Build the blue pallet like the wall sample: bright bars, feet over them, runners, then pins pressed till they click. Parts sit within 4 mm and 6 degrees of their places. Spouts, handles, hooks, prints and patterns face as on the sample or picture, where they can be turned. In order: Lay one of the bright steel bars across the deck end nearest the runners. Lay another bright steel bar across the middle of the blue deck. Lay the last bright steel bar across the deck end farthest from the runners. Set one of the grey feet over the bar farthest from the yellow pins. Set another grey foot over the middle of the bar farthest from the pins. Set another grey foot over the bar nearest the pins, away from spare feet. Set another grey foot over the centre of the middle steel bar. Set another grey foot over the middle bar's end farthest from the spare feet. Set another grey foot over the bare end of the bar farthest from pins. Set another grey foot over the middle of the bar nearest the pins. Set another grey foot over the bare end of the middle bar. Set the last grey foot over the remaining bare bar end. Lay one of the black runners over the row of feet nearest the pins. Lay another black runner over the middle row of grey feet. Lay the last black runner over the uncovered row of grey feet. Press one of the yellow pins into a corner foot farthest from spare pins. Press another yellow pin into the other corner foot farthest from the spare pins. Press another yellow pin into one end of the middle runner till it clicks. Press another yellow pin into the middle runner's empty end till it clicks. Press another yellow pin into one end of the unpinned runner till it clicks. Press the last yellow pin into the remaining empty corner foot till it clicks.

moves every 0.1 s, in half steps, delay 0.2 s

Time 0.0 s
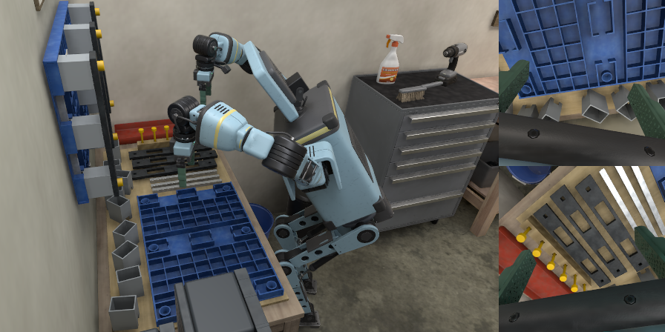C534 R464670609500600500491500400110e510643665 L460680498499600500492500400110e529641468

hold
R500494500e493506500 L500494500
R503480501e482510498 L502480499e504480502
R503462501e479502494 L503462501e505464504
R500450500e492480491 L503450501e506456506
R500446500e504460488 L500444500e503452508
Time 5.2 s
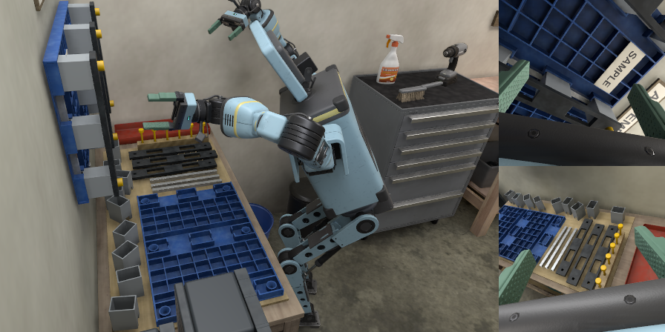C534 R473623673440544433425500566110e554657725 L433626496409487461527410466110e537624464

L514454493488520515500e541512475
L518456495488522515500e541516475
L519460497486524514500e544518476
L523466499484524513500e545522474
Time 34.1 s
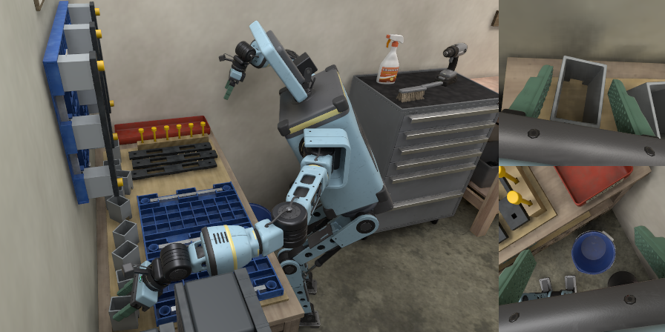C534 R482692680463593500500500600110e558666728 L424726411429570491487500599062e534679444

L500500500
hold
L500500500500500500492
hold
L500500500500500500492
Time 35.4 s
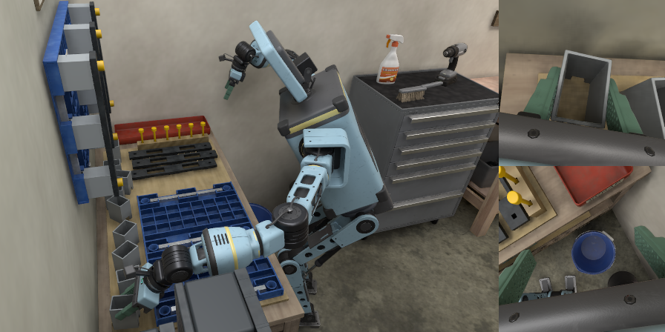C534 R482692680463593500500500600110e558666728 L425726411429570490486500599046e536679444

L589468522500482500500
L589488522500484500500
L569514517500488500500
L547532512502492499500
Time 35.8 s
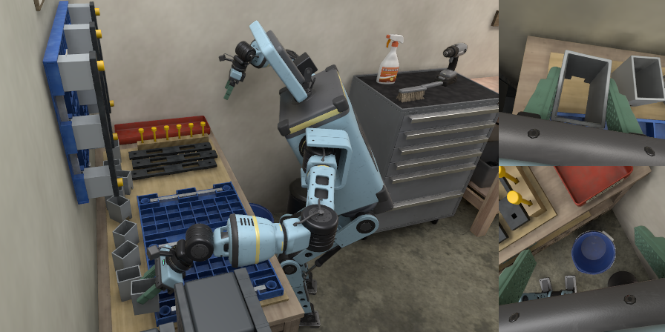C534 R482692680463593500500500600110e558666728 L441715415430569482475500597046e555677439

L522526507502496499500
L507510503
L500502500
hold
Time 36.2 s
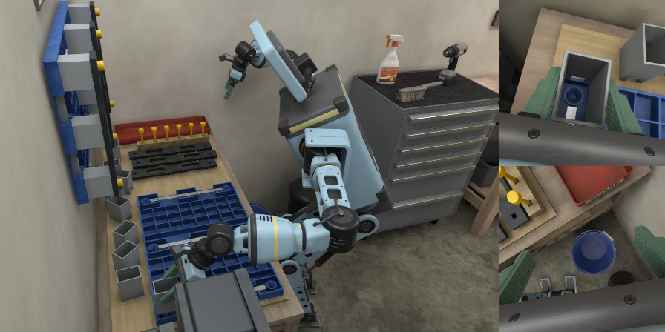C534 R482692680463593500500500600110e558666728 L452719417432569477469500595046e566676438

L500502500
L500512500
L500524500
L500528500
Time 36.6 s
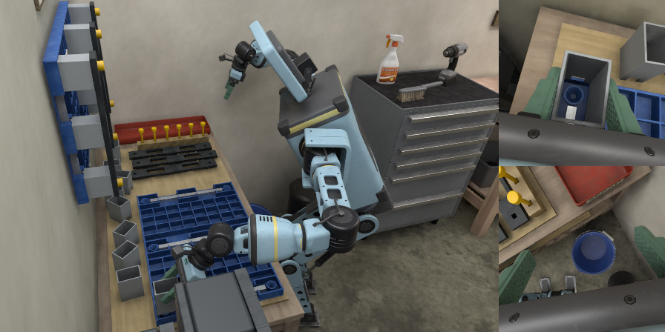C534 R482692680463593500500500600110e558666728 L452719417432569478469500595046e566676438

L500528500
L500526500
L500524500
L500514500
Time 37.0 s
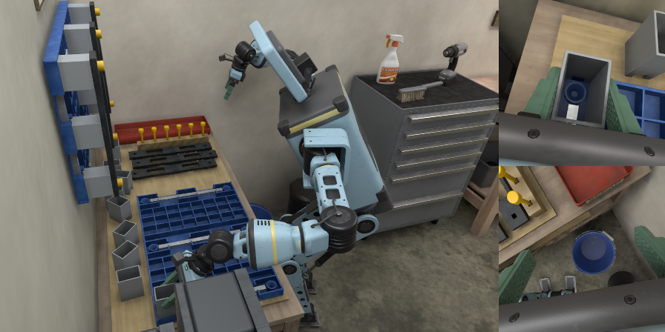C534 R482692680463593500500500600110e558666728 L452725417432569478469500595046e565676438

hold
hold
L500502500500500500516
hold
L498500501
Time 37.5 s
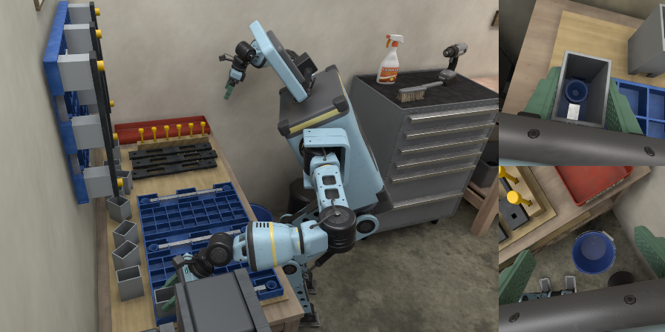C534 R482692680463593500500500600110e558666728 L452727417432569478469500595046e565676438

L498492501
L498460501
L499426503
L496404508501500497500
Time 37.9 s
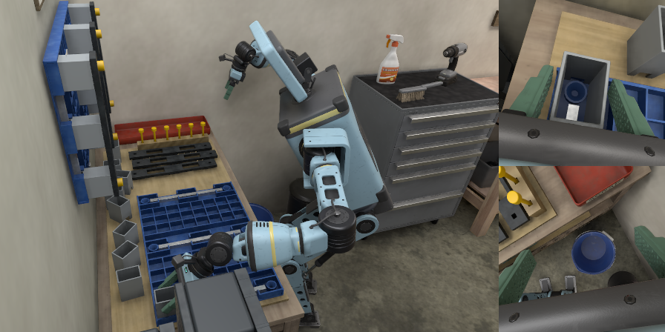C534 R482692680463593500500500600110e558666728 L451726417432569478469500595062e565676438

L488398515503498493500
L472414533506496487500
L454444550507494481500
L440496557507494478500
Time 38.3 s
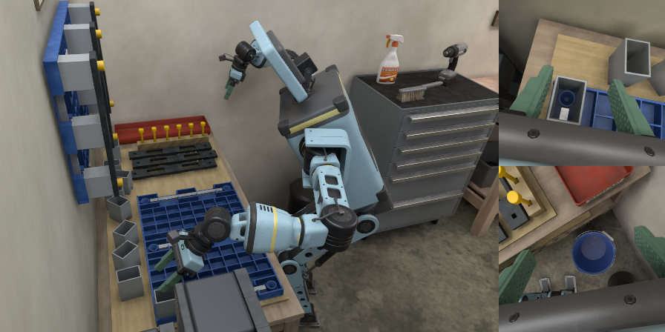C534 R482692680463593500500500600110e558666728 L450708419433571478468500595062e564675438

L431540556507494478500e398500520
Re504496499 L429564545507496481500e405500527
L430568532504496485500
L437552513503496491500
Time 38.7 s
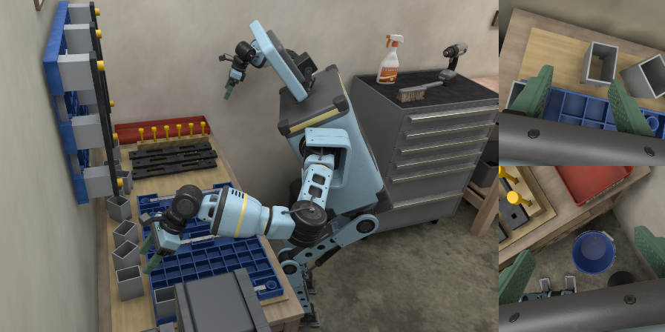C534 R482692680463593500500500600110e558665728 L436707432447583480464499593062e544675441

L446536502501498494500
L469520497501500497500
L490506499
hold
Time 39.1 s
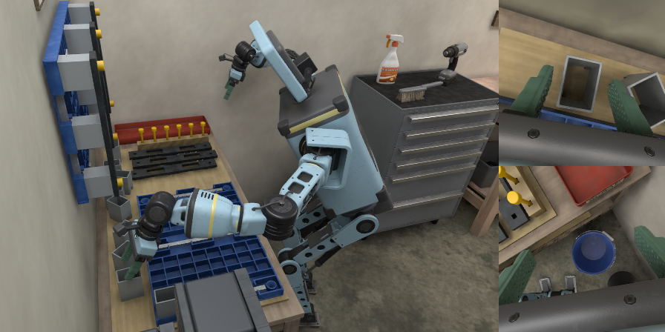C534 R482692680463593500500500600110e558665728 L424717435454587481462500593062e526676448

hold
L502518499
L502536499
L502542499
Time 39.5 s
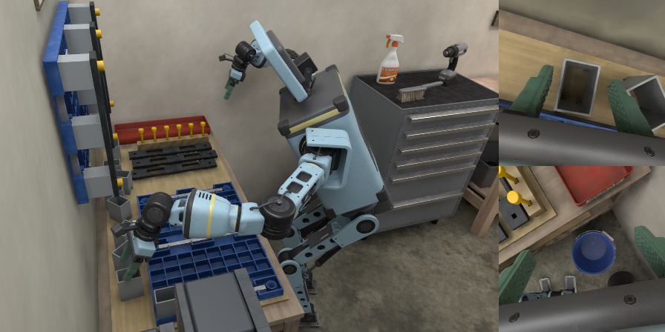C534 R482692680463593500500500600110e558665728 L423718435454587481462500593062e525677449

L500538500
L500534500
L500524500
L500514500
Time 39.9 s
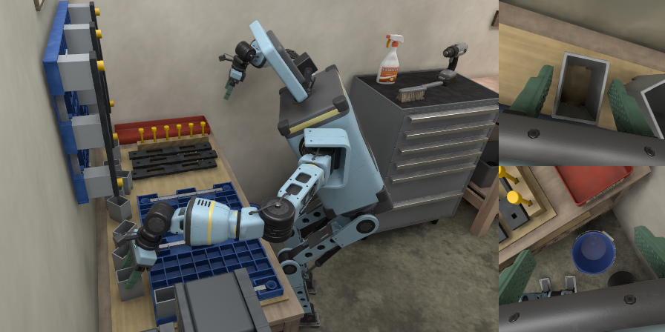C534 R482692680463593500500500600110e558665728 L423726434454587481462500593062e525679449

hold
hold
hold
L500498500501500502492
hold
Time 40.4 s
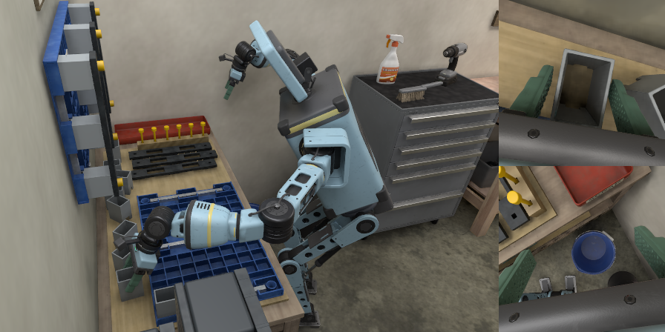C534 R482692680463593500500500600110e558665728 L423729434454587481462500593062e525680449

L500500500500500500492
L500500500499500498492
L500500500500500500492
L500500500498500501492
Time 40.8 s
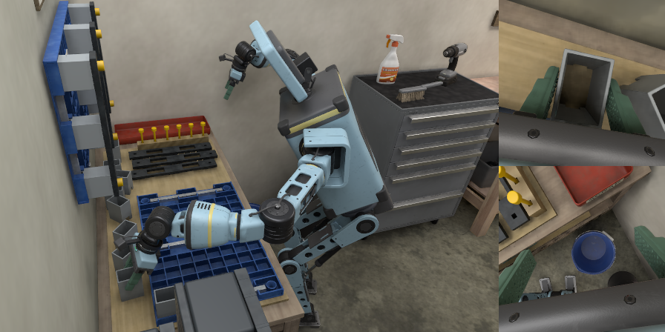C534 R482692680463593500500500600110e558665728 L423729434453586481462500593046e526680448

hold
L500500500500500500500
L500482500
L502446503
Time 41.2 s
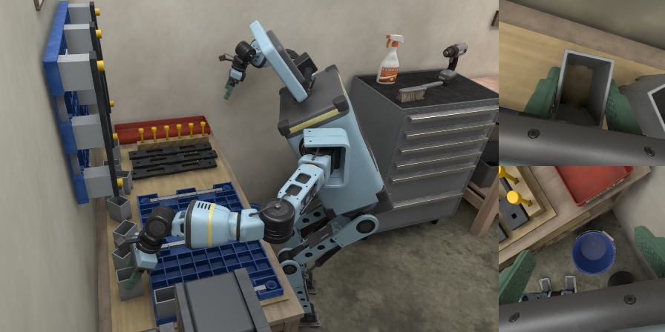C534 R482692680463593500500500600110e558665728 L423729434453586481462500593046e526680448

L506416513500504500500
L514404524500510500500
L523410542500516500500
L535430563500522500500e530480484
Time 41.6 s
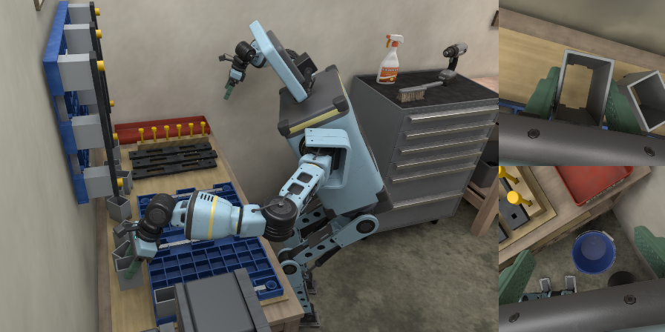C534 R482692680463593500500500600110e558665728 L424719436453586481463500593046e526678448

L545460578500526500500e537488483
L550490589502530499500e541498482
L552518593501532497500
L550536589502532499500
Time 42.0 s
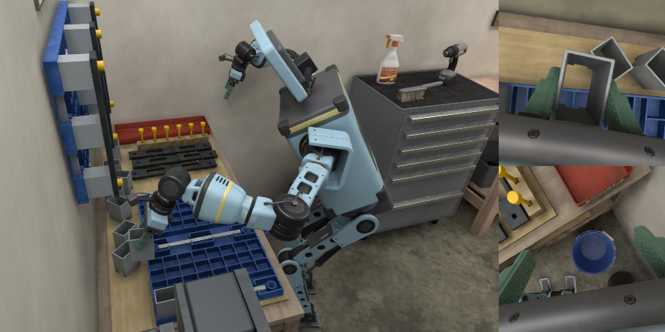C534 R482692680463593500500500600110e558665728 L432703451450586490481500598046e533674445

L546548583502530499500
L539554570502524499500
L528544549502516499500
L512520521500508500500
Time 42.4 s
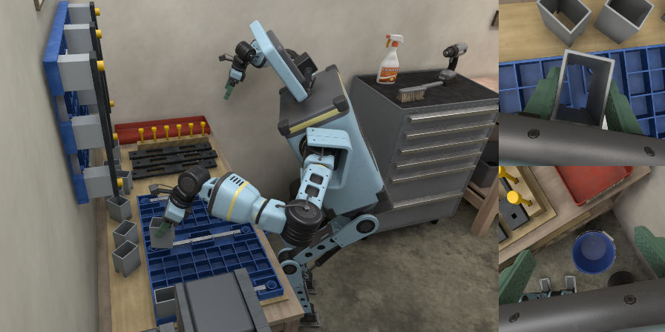C534 R482692680463593500500500600110e558665728 L443711469450586502504500600046e541675442

L502504503
hold
hold
L500500500 B501500504
B503499515
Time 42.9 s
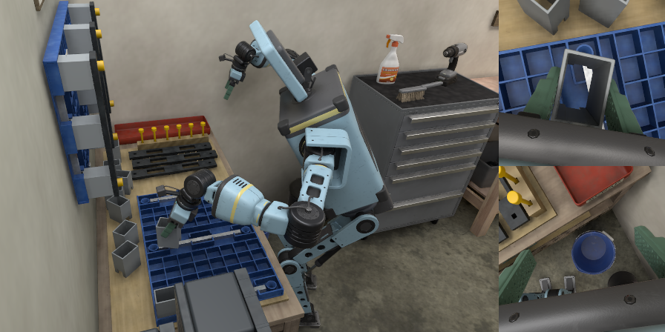C534 R482692680463593500500500600110e558665728 L445716474450586504509500600046e543676441

B506497531
B509496546
B512496557
B514495565
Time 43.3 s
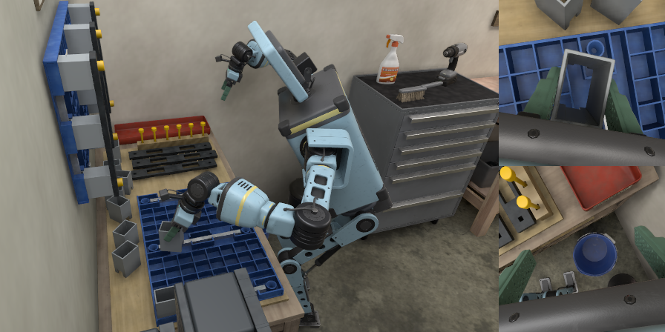C534 R477692676463593499495500600110e550665727 L449716468450586502504500600046e548676440

B514495569
B513495567
B512496561
B510496551
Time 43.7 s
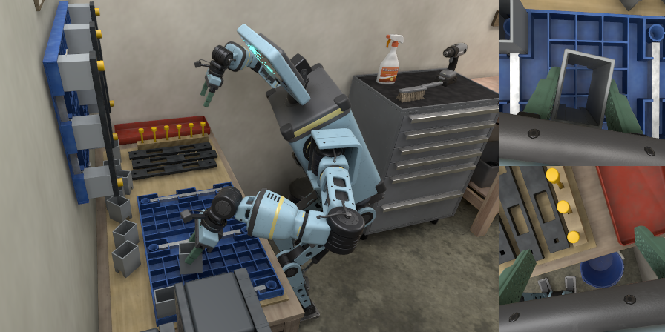C534 R455692655464593491476500597110e518665719 L468716445450586492485500599046e571676437

B508497539
B505498524
hold
hold
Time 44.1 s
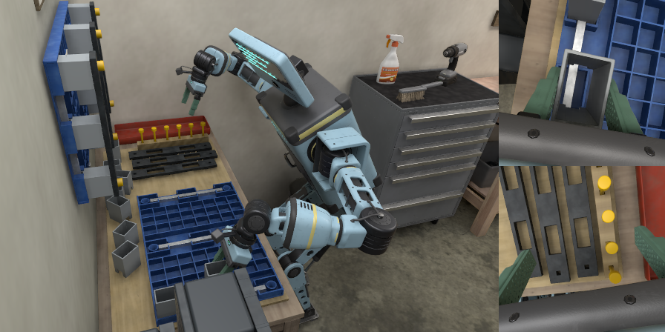C534 R442692636466593486462500593110e493665708 L486716431452586485471500596046e590676438

L496516505 B500500500
L490530507
L492524506501502502500
hold
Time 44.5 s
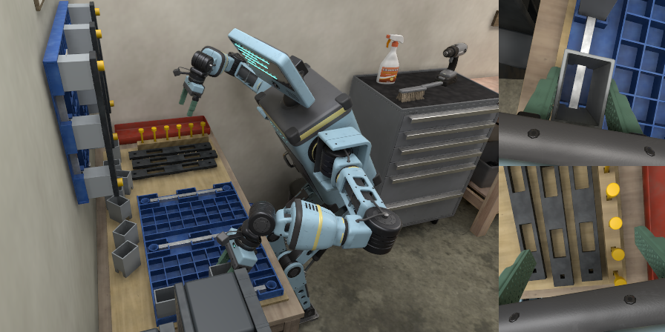C534 R440692633466593485460500592110e490665707 L489716428452586484468500595046e592676438

hold
hold
L499510498
L499522498501500497500
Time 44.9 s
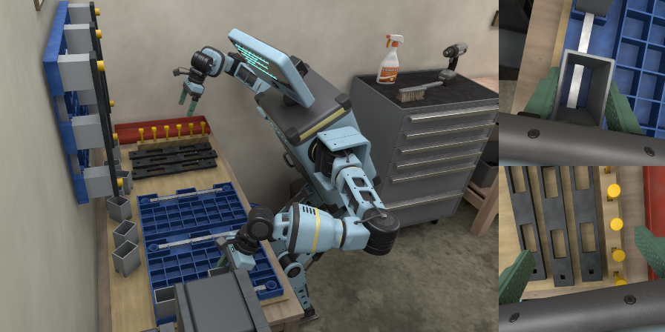C534 R440692632466593485460500591110e490665707 L488720429452586484468499595046e591677438

L500528500
L500528500500500500500
L500526500
L500522500
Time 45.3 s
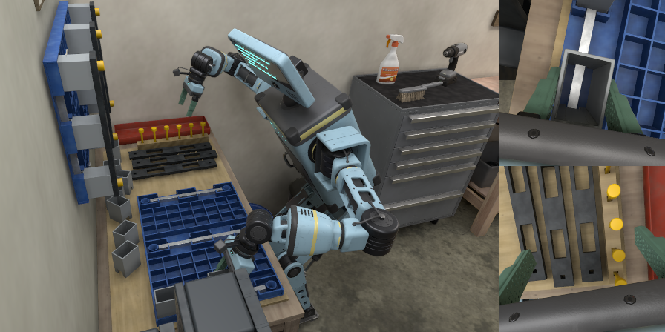C534 R440692632466593485460500591110e490665707 L488724429453587485469500595046e591677438

L501514502
hold
hold
R500500500500500500471 L500502500500500500515
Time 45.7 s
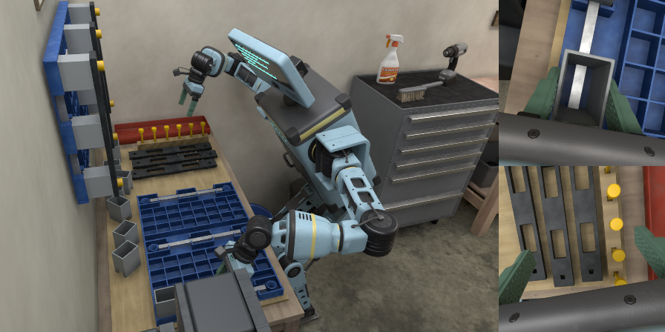C534 R440692632466593485460500591110e490665707 L488728429452587485468500595046e591678438

L500500500
L500498500
R494502499 L501492502
R469510490499502506500 L501466502
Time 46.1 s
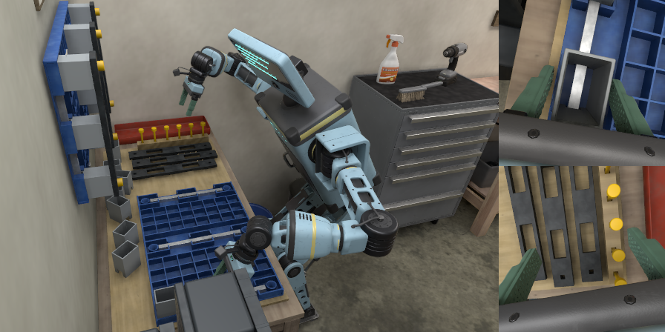C534 R440692632466593485460500591096e490665707 L488729429452586484468500595060e591678438

R441522480495504511500 L499436503
R420530474493506512500 L500416507
R409534472495506511500 L502408513501502497500
R403534471497504509500 L504408521
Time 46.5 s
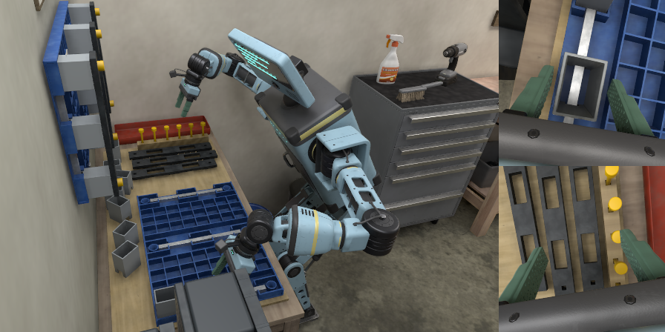C534 R433694630462591484461500592081e487665705 L488721429452586484468500595061e591677438

R403534471497504509500e463498462 L506410530501502497500
R405534470497504509500 L508416540501502494500e476482497
R405532470495504511500 L511424553503502493500e474478501
R405532470495502511500 L513438566503504493500e475476502
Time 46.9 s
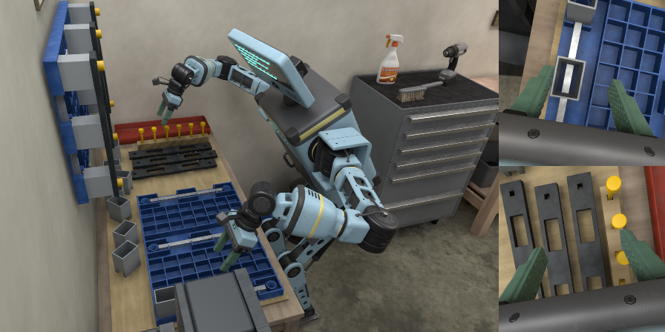C534 R413702624456588483464500593081e479666697 L489701434453587485470500595061e588675438

R406536471497502509500 L516458578503506491500
R403532471497504509500 L518476589502506489500
R403530471497504509500 L520498590502504489500
R405530470497504509500 L516522578502504492500
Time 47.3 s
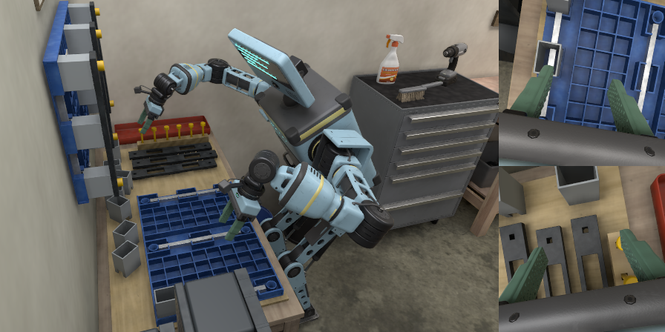C534 R395709618450585482466500594081e470667686 L491688446457589488472500596061e583670438

R411528471497504509500 L514534560503504493500
R423522475497504509500 L508526533
R441512480 L502510511
R466506489498502504500
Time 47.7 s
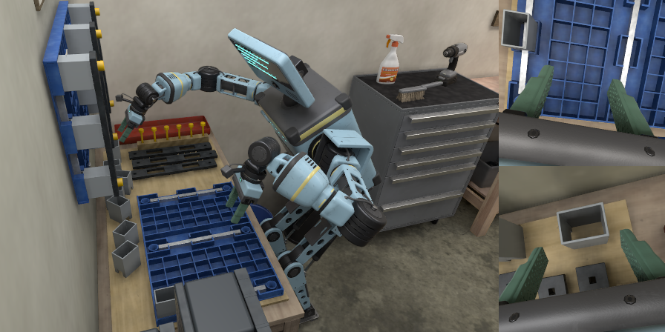C534 R374716612445581482469500595081e462671671 L495689464463592490475501597061e579669438

hold
hold
hold
R497518502501500502500
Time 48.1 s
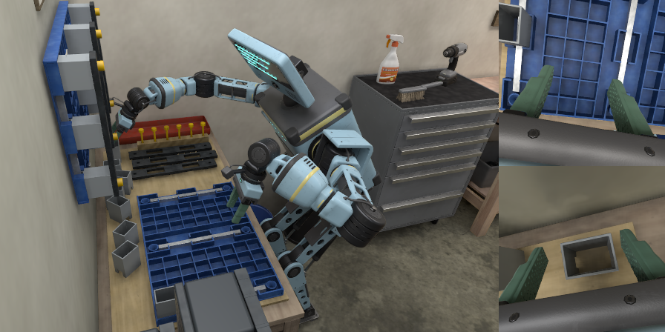C534 R364718608442579481470500595081e459674663 L496691467464593491476500597061e578670438

R495536503
R497544502
R498540501
R500534500
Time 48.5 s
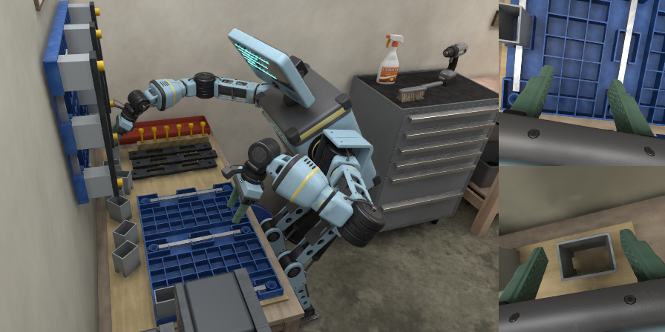C534 R363722609441579482470500595081e459675663 L496691467464593491476500597061e579670438

R500526500
R500514500500502500500
hold
hold
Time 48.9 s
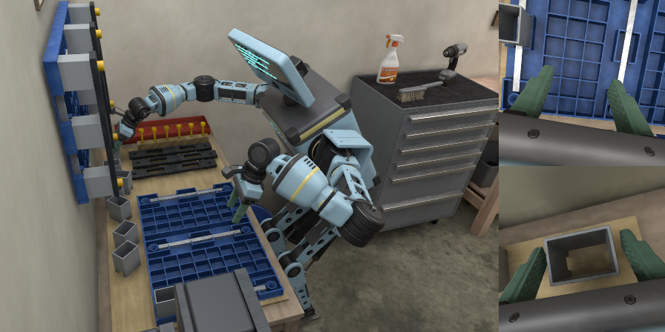C534 R363730609441579482470500595081e459679663 L496691467464593491476500597061e579670438

hold
R500500500500500500492
hold
R500500500500500500492
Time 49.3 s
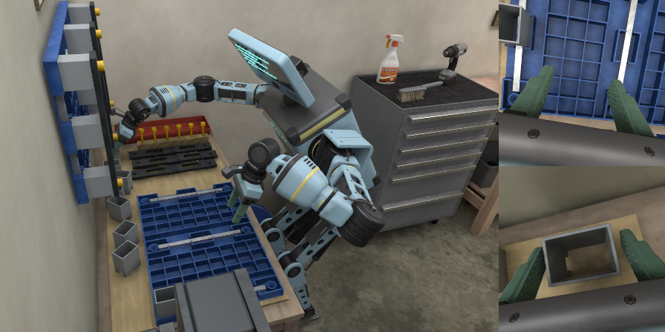C534 R363730609441579482471500596081e459679663 L496691467464593491476500597061e579670438

R500500500500500500492
R500500500500500500492
R500500500500500500492
hold
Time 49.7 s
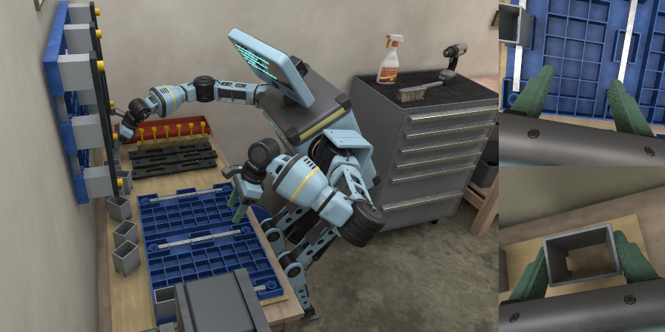C534 R363730609441579482471500596065e459679663 L496691467464593491476500597061e579670438

R500500500500500500492
R509484496500496500500
R527454487500490500500
R551436476501480502500
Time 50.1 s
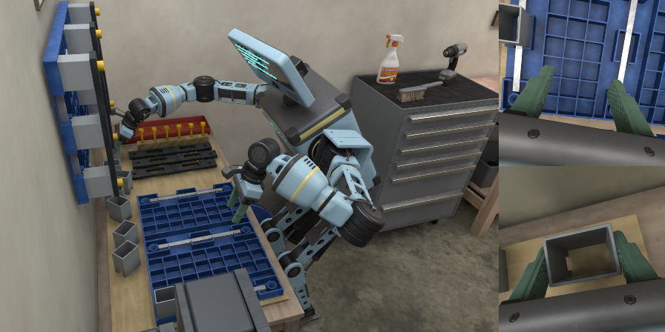C534 R364730609441579482471500596065e459679663 L496691467464593491476500597061e579670438

R578442465500470500500e520466552
R595458458500464500500
R601474454500462500500
R603484453502460499500
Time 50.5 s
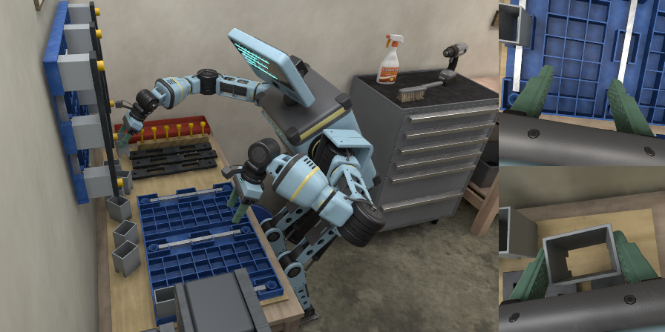C534 R377718603444578472455499589065e462673671 L496691467464593491476500597061e579669438

R603488453501460497500
R603492453499462498500
R603496453500462500500
R603498453500460500500
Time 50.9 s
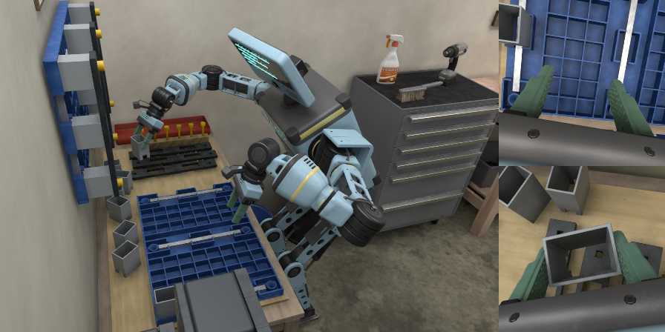C534 R399714593455579458431499572065e466672679 L496691467464593491476500597061e579669438

R604500454499460498500e506494508
R604502454499460498500
R604504454500462500500
R605508456502462499500
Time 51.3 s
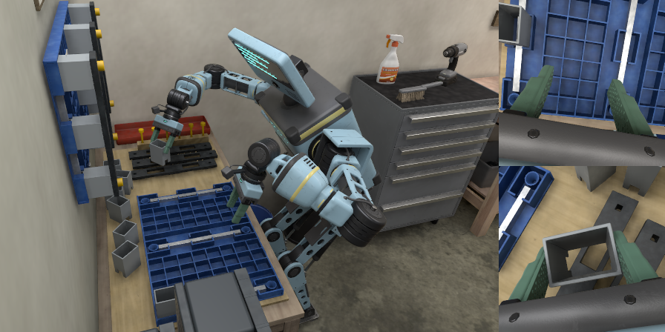C534 R422714582469579446413499549065e468672683 L496691467464593491476500597061e579669438

R604508457502462499500
R605506456500460500500
R605508456499460498500e487498477
R605510456499462498500
